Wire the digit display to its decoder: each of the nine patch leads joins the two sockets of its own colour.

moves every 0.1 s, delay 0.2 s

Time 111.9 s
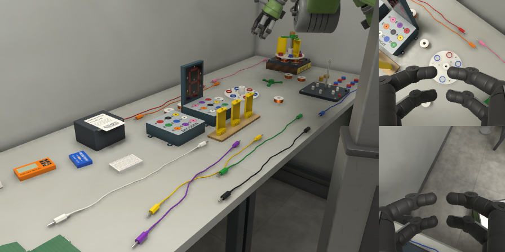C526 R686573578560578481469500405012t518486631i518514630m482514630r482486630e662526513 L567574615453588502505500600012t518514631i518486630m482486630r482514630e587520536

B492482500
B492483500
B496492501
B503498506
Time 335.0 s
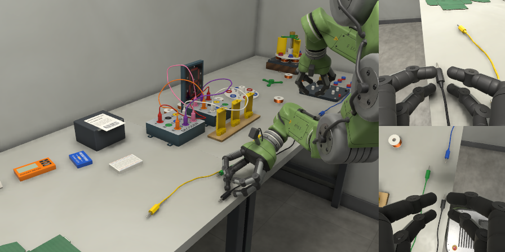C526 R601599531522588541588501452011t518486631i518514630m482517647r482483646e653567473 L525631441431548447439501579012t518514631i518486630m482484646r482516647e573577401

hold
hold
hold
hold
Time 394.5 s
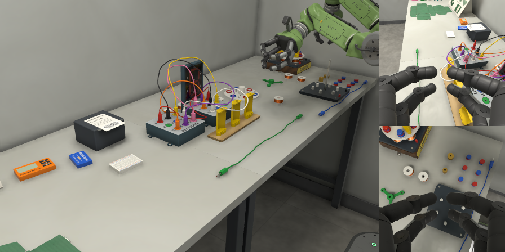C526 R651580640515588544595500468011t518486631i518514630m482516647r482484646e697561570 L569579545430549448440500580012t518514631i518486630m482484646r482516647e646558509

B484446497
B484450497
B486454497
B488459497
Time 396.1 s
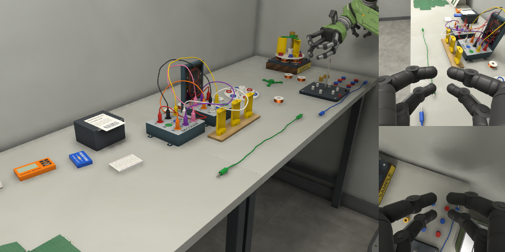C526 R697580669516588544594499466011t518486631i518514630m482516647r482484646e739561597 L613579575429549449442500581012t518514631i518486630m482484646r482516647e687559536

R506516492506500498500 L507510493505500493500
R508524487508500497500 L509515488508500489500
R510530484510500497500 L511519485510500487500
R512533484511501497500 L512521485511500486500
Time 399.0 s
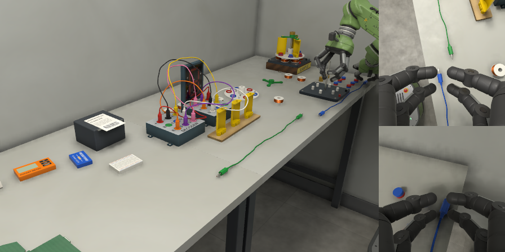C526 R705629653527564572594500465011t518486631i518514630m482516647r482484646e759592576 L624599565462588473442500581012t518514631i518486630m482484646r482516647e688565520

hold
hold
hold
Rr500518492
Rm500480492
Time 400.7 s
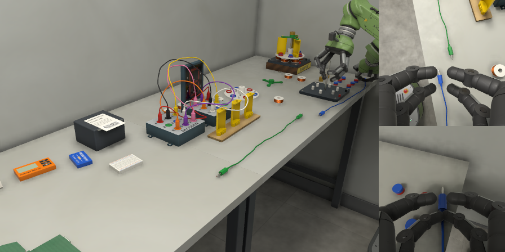C526 R705625652524571566594500465012t518486631i518514630m482506644r482495642e758590577 L624599565460587471442500581012t518514631i518486630m482484646r482516647e688567520

R489476489485500505500 L500510500491500513500
R488478488485500505500 L500512500490501514500
R487478488484500505500 L500512499490501514500
R487479488484500506500 L501513499490500513500
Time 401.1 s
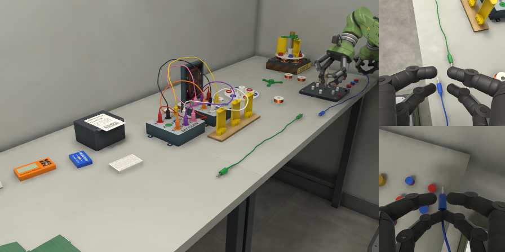C526 R700616647518585549594500466012t518486631i518514630m482506644r482495642e753584580 L623603565445574461442500582012t518514631i518486630m482484646r482516647e691573521

R488480488484500506500 L501515500491500513500
R491484490484500505500 L501517500491501514500
R493488493486500505500 L501518500491501513500
R497493496491500503500 L501511500
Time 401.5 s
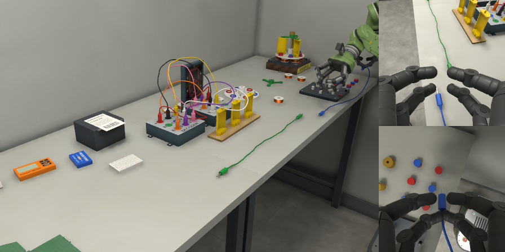C526 R694608642510596527594500466012t518486631i518514630m482506644r482495642e748575585 L623610565432555452443500582012t518514631i518486630m482484646r482516647e693578523

L501503499499500502500
L501500499
hold
hold
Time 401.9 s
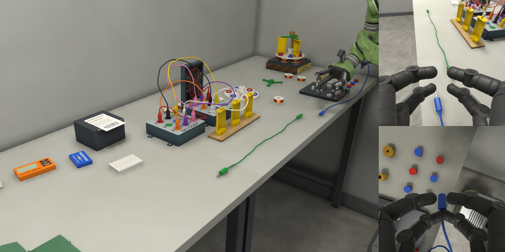C526 R693606641507598519594500466012t518486631i518514630m482506644r482495642e747573587 L623612565428548450443500582012t518514631i518486630m482484646r482516647e694580523

hold
L503506500
L505513502500499500500
L507519504500498500500
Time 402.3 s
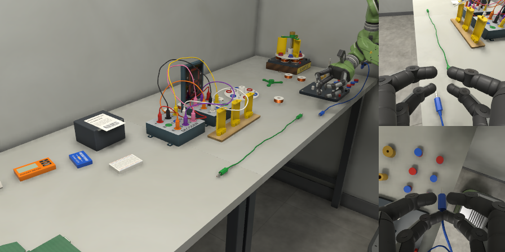C526 R693606641507598519594500466012t518486631i518514630m482506644r482495642e747573587 L623613565428549450443500582012t518514631i518486630m482484646r482516647e694581523

L509522505500498500500
L509522505500498500500
L507520504
L505517503
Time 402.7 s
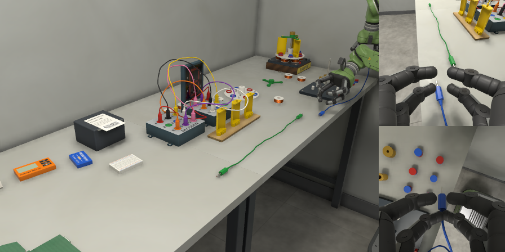C526 R693606641507598519594500466012t518486631i518514630m482506644r482495642e747573587 L626622567430548448441500580012t518514631i518486630m482484646r482516647e694582526

L504515502
L504513501
L503510501
L501506500
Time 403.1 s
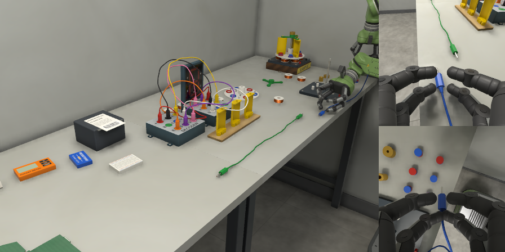C526 R693606641507598519594500466012t518486631i518514630m482506644r482495642e747573587 L628630569430548447440500580012t518514631i518486630m482484646r482516647e694585529

L500502499500499500500
hold
Lm500500501r500501501
Lm500510500r500491500
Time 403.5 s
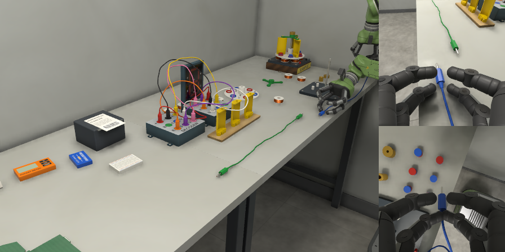C526 R693606641507598519594500466012t518486631i518514630m482506644r482495642e747573587 L629631569430548447439500579012t518514631i518486630m482484646r482516646e694585530

Lm500520493r500480492
Lr500481492
Lr500487493
Lm500513494
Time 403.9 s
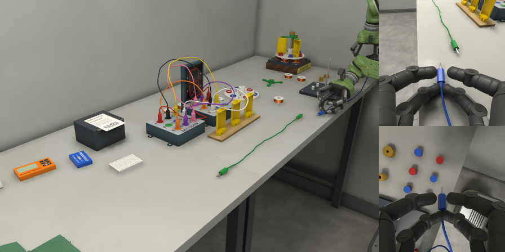C526 R693606641507598519594500466012t518486631i518514630m482506644r482495642e747573587 L629631569430548447439500579012t518514631i518486630m482493645r482507644e693585530

Lm500514494
Lm500515493
Lm500516493
Lm500517492
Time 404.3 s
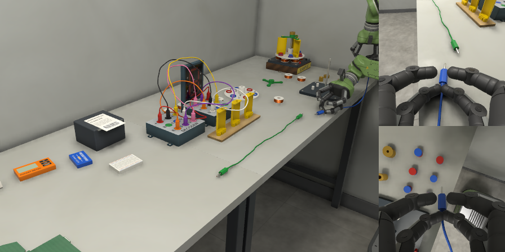C526 R693606641507598519594500466012t518486631i518514630m482506644r482495642e747573587 L629631569430548447439500579012t518514631i518486630m482494644r482507644e693585530

hold
Lm500517491
Lm500517491
Lm500518491
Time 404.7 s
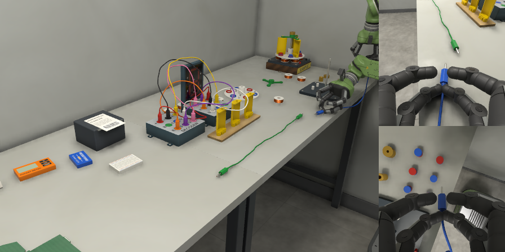C526 R693606641507598519594500466012t518486631i518514630m482506644r482495642e747573587 L629631569430548447439500579012t518514631i518486630m482495644r482507644e693585530

hold
Lm500518491
Lm500518491r500486494
Lr500485493
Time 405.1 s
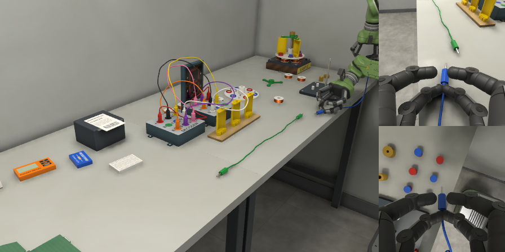C526 R693606641507598519594500466012t518486631i518514630m482506644r482495642e747573587 L629631569430548447439500579012t518514631i518486630m482496645r482508644e693585530

Lm500518491r500484493
hold
Lm500518490r500483492
Lm500519490r500483492
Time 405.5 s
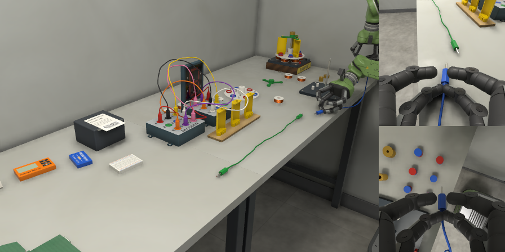C526 R693606641507598519594500466012t518486631i518514630m482506644r482495642e747573587 L629631569430548447439500579012t518514631i518486630m482497645r482508645e693585530

L501499499501500499500
L500493499503499498500
R500498499 L499485498506497496500
R498490496503498502500 L496477497506496494500
R495480491506495504500 L493472497505497493500
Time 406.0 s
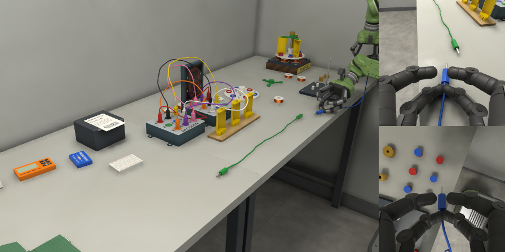C526 R693606641507598519594500466012t518486631i518514630m482506644r482495642e747573587 L629630569431550447439499579012t518514631i518486630m482497645r482509645e693585529

R493470487508492506500 L490470498501499493500
R491462485510490508500 L488469498498501493500
R490459484512489508500 L486470499496502493500
R490458484512488508500 L486471499496503493500
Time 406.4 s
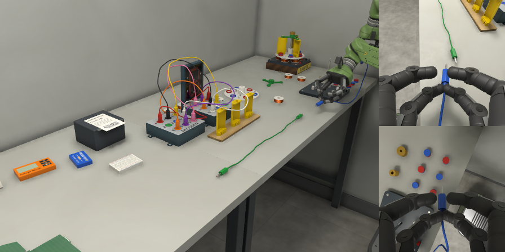C526 R691598638500596527596507473012t518486631i518514630m482506644r482495642e749572584 L626620568439560448436501577012t518514631i518486630m482497645r482509645e691579528

R490459485511489508500 L486471499496503494500
R491462488510491508500 L486471500498502495500
R493470496506495506500 L486472502502499496500
R495478505502500505500 L486473504506496497500
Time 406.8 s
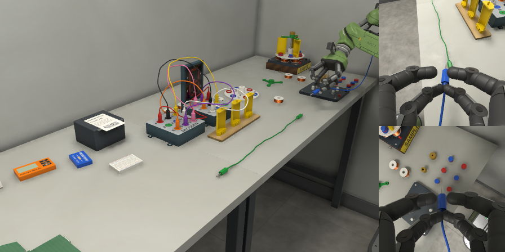C526 R685580632483589542597523492012t518486631i518514630m482506644r482495642e752571579 L620607568443563447440512579012t518514631i518486630m482497645r482509645e687572531

R497487514498504503500 L487475507510492498500
R499494520495507502500 L487476508513490499500
R500497523494509502500 L488476509515489500500
R500498523494510502500 L489476509516489501500
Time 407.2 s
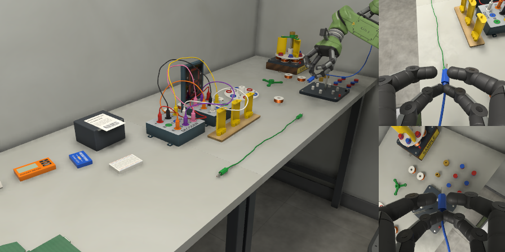C526 R683570634476585546595530495012t518486631i518514630m482506644r482495642e749569581 L614596570450570449436509576012t518514631i518486630m482497645r482509645e682564535

R501498523494510502500 L489476508516488501500
R501497523494509502500e483497521 L489477508516489500500e486479505
R499497521493508501500e482497522 L488477508516489500500e486478503
R496498520493508500500 L487478507515489499500
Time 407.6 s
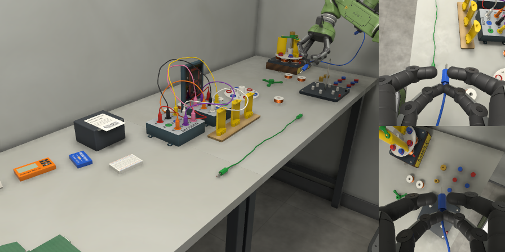C526 R683570646480589540592531476012t518486631i518514630m482506644r482495642e742565590 L608585575459582460422491562012t518514631i518486630m482497645r482509645e674555539

R490498515493505499500 L486480504515490497500
R483498507492500497500 L485483501514491496500
R474498498491495494500 L483486497513493493500
R466498492490491493500 L482489493513494491500
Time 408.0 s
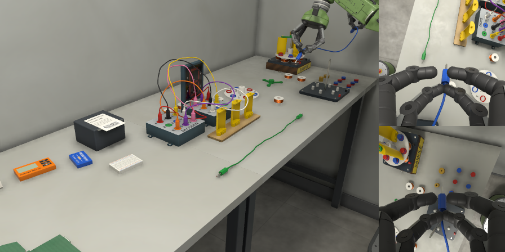C526 R680569653484593532590528465012t518486631i518514630m482506644r482495642e737561596 L603577578466590472414482548012t518514631i518486630m482497645r482509645e669549539

R461498488489489492500 L480490491513494490500
R460499486488488491500 L480491491512495489500
R459499485488487491500 L481491491512495489500
R461499486489488493500 L482491492512495490500
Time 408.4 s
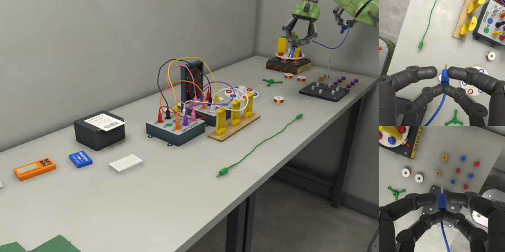C526 R664569650493599513596510474012t518486631i518514630m482506644r482495642e722542604 L594572577482598489407487534012t518514631i518486630m482497645r482509645e656542536

R476498490494492496500 L489493494508497494500
R493499495498497499500
R502499498 L504498499501500500500
L504498500
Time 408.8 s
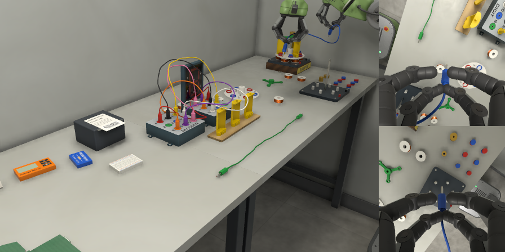C526 R651569646503600500599497487012t518486631i518514630m482506644r482495642e712533607 L587570575495600501404495528012t518514631i518486630m482497645r482509645e650538534

hold
hold
Le500492501
hold
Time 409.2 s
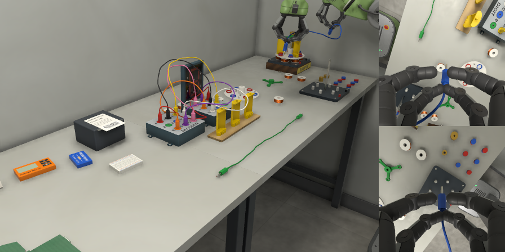C526 R652569646502600500599498487012t518486631i518514630m482506644r482495642e712533607 L588569575495600502404494528012t518514631i518486630m482497645r482509645e649539533

hold
hold
hold
hold
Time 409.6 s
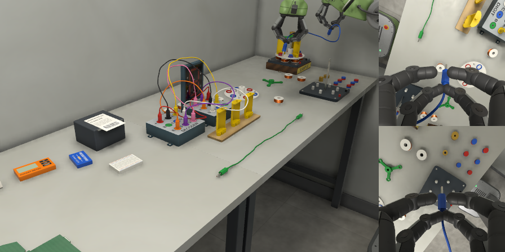C526 R651569646502600500599498487012t518486631i518514630m482506644r482495642e712533607 L587570575495600502404494528012t518514631i518486630m482497645r482509645e649539533

hold
hold
hold
hold
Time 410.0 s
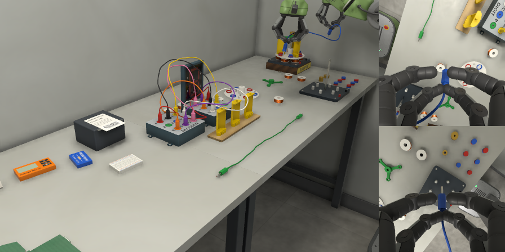C526 R651569646502600500599498487012t518486631i518514630m482506644r482495642e712533607 L588569575495600502404494528012t518514631i518486630m482497645r482509645e649539533

B502504500
B504510500
B508518500
B511525500
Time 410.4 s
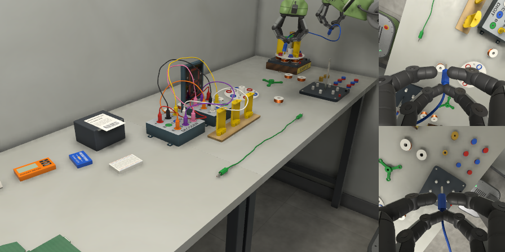C526 R651569645502600500599498487012t518486631i518514630m482506644r482495642e710533606 L587569575494600502404494528012t518514631i518486630m482497645r482509645e648539533

B515532500
B518539500
Le500494501 B520545500
B522550500
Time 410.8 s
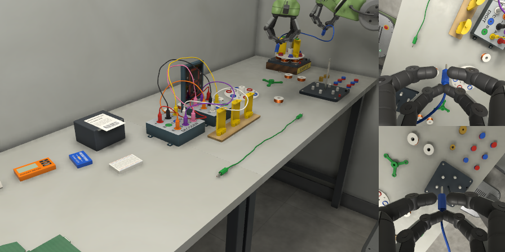C526 R641569641502600500599498487012t518486631i518514630m482506644r482495642e701533602 L578569570495600502404494528012t518514631i518486630m482497645r482509645e639539529

B524554500
B526557500
B527560500
B528562500
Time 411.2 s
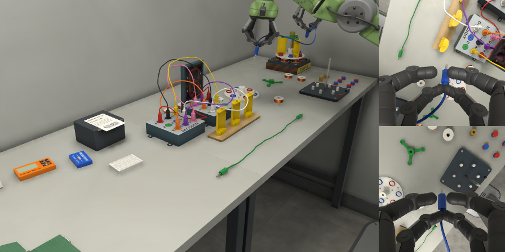C526 R620569631502600500599498487012t518486631i518514630m482506644r482495642e680533592 L556569560495600502404494528012t518514631i518486630m482497645r482509645e618538519

B529564500
B529564500
B528563501
B527561501
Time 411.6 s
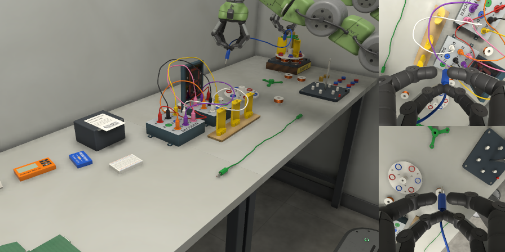C526 R589569617502600500599498487012t518486631i518514630m482506644r482495642e646533576 L526569546495600502404494528012t518514631i518486630m482497645r482509645e584538503

B526557500
B524554500
B522550500
B520545500
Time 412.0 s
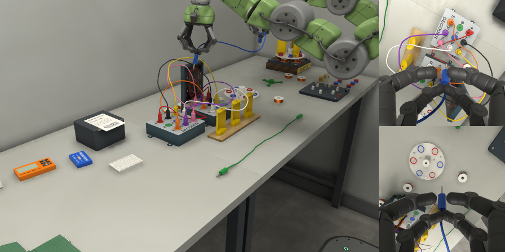C526 R563569604502600500599498487012t518486631i518514630m482506644r482495642e621533564 L499570533495600502404495528012t518514631i518486630m482497645r482509645e559538491

R503499500 B518539500
B515532500
B511525500
B508518500
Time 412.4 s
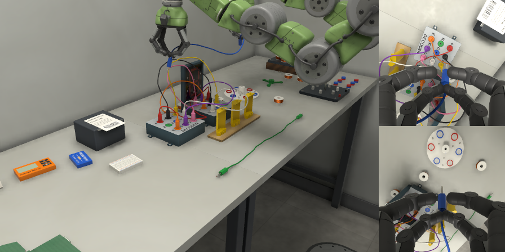C526 R546569596502600500599498487012t518486631i518514630m482506644r482495642e607533558 L482570525495600502404495527012t518514631i518486630m482497645r482509645e545538484

B505511500
hold
hold
hold
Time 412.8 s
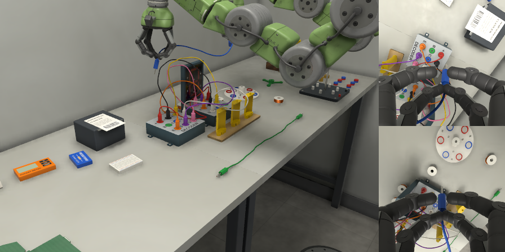C526 R537569592502600500599498487012t518486631i518514630m482506644r482495642e599533554 L474570521495600502404494527012t518514631i518486630m482497645r482509645e537538480

hold
hold
hold
hold
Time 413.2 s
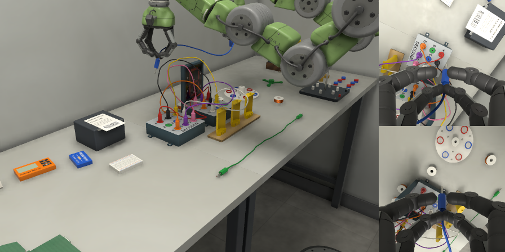C526 R538569593502600500599498487012t518486631i518514630m482506644r482495642e598533554 L475569522495600502404494527012t518514631i518486630m482497645r482509645e536538480

hold
hold
R505502500497503501500 L503500498501499498500
R506505499493505502500 L502502495502497496500
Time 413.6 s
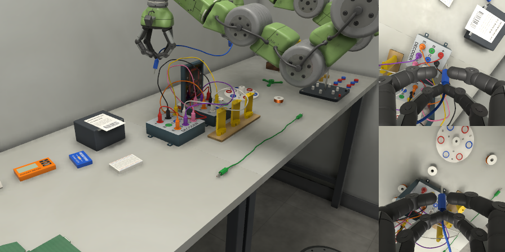C526 R538569592502600500599498487012t518486631i518514630m482506644r482495642e598533554 L474570521495600502404494527012t518514631i518486630m482497645r482509645e536538480

R507507498490508503500 L501504492504496494500
R509509498488510504500 L501506491505495492500
R510511498487511505500 L501506490505495491500
R510511498486511505500 L501505490505495491500
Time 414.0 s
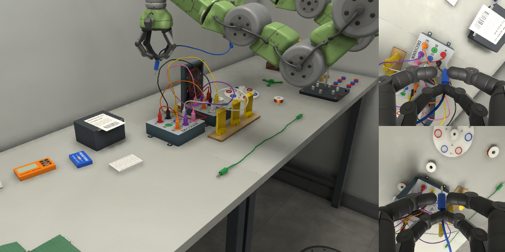C526 R539571592499600491598499480012t518486631i518514630m482506644r482495642e600534556 L475571520500600505403499524012t518514631i518486630m482497645r482509645e535538478

R510510498486510504500 L501505490505494491500
R510510497486510504500 L501506491505494491500
R509511497486511504500 L501506491505495492500
R509511496487511505500 L502506490505495492500
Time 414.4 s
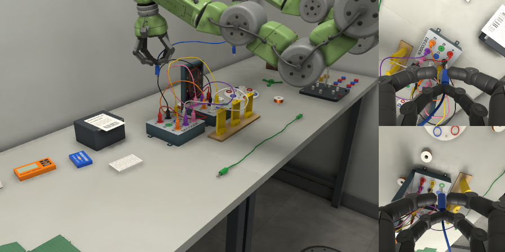C526 R543576591489595472594500465012t518486631i518514630m482506644r482495642e606538560 L475574516513598513402511516012t518514631i518486630m482497645r482509645e532536474

R508512495487509505500 L503506491505495492500
R506513493488507504500 L504508494505495493500
R499515488490502502500 L508513500506496497500
R492519482491497501500e494512500 L513518506506497500500e503519498
